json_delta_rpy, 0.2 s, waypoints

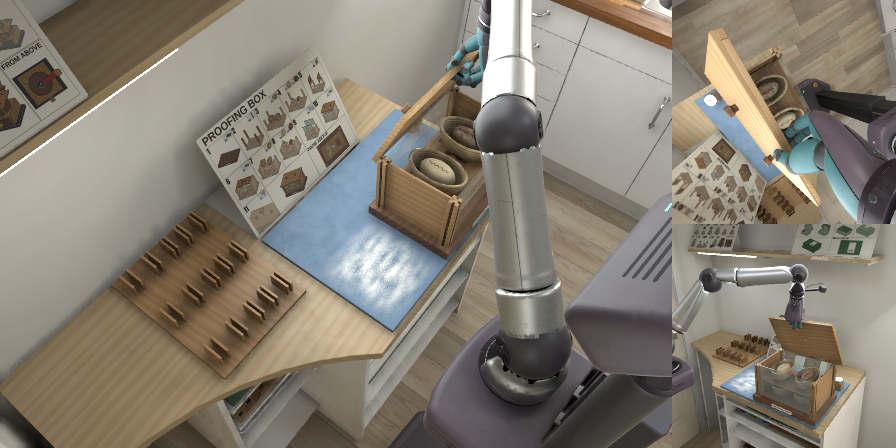R 515 -389 404, 64 36 -68, -65 -22 -73, 0, tips 19 43 123, 20 60 122, 3 56 120, -10 40 66, -22 39 60. Base. Camera 16 515 1283, 39 -42 -82, -74 -67 -1

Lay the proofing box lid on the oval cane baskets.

{"arm": {"position": {"x": -0.1, "y": -0.4, "z": 3.3}, "rotation": {"roll": 0.2, "pitch": -0.3, "yaw": 0.1}, "thumb": {"thumb_x": 0.7, "thumb_y": 23.9, "thumb_z": -12.1}, "index": {"index_x": 0.3, "index_y": -12.3, "index_z": -4.4}, "middle": {"middle_x": 1.4, "middle_y": -8.0, "middle_z": -5.0}, "ring": {"ring_x": 0.0, "ring_y": 0.1, "ring_z": 0.1}, "little": {"little_x": 0.2, "little_y": 0.0, "little_z": 0.0}}}
